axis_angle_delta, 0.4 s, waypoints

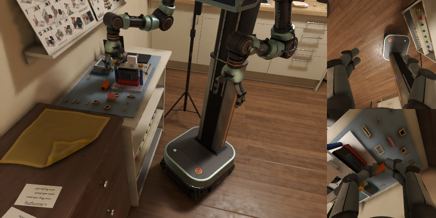R 458 -313 185, 11 -1 -99, 99 10 11, 15, tips 0 -17 146, 12 16 147, -12 15 147. L 252 252 222, 0 0 -100, 0 -100 0, 100, tips 0 60 146, 12 -58 147, -12 -58 147. Base. Camera 973 662 789, -52 -58 -63, -76 65 2

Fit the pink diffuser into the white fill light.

right position: 4.4 3.5 -6.5; rotation: -0.05 0.00 1.00 28.3; gripper: 1.5; thumb: 0.0 0.0 0.0; index: 0.0 -0.1 0.0; middle: 0.0 0.0 0.0
left position: 0.0 0.0 0.0; gripper: 10.0; thumb: 0.0 -0.1 0.0; index: 0.0 0.0 0.0; middle: 0.0 0.0 0.0
base: 0.0 0.0 0.0
